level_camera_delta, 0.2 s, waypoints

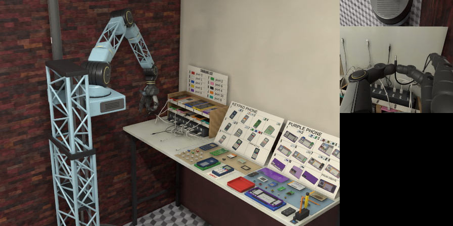R -118 910 2564, 3 97 -25, -60 22 77, 0, tips 0 -14 158, 30 95 177, 0 9 161, -30 94 177. Camera 1063, 0 34 94, 100 -1 0

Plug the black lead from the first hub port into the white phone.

R517478507519542480501t500510494i500499500m500486491r500500500
